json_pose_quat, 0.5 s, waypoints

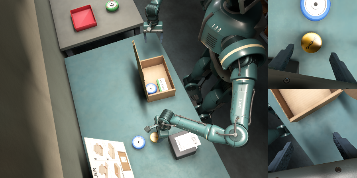R 359 -213 159, 5 23 -97, 98 -21 0, 86. L 443 348 75, 22 -1 -98, 1 -100 1, 78. Base. Camera 505 745 1290, 2 -49 -87, -98 14 -10
{"right": {"position": [0.359, -0.213, 0.159], "rotation": [0.073, -0.772, -0.625, -0.091], "gripper": 0.086}, "left": {"position": [0.443, 0.348, 0.075], "rotation": [0.005, 0.994, 0.005, 0.109], "gripper": 0.078}, "base": [0.000, 0.000, 0.000]}

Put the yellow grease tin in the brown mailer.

{"left": {"position": [0.452, 0.349, 0.034], "rotation": [-0.002, 0.994, 0.022, 0.106]}}
